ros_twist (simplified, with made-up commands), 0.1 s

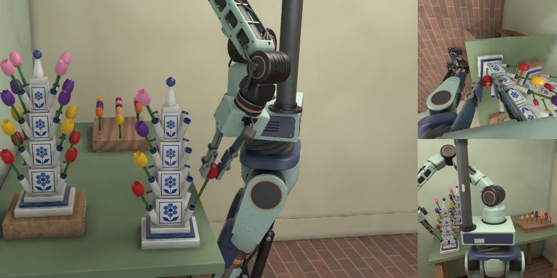R 59 410 212, 42 -22 -88, 79 56 24, 24. Base. Camera -146 1579 643, 17 -94 -29, -98 -19 3

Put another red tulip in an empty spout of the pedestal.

twist: {linear: {x: 0.026, y: -0.012, z: -0.041}, angular: {x: -0.03, y: -0.03, z: 0.00}}
gripper: {position: 0.001}
cmd_vel: {linear: {x: 0.000, y: 0.000}, angular: {z: 0.00}}
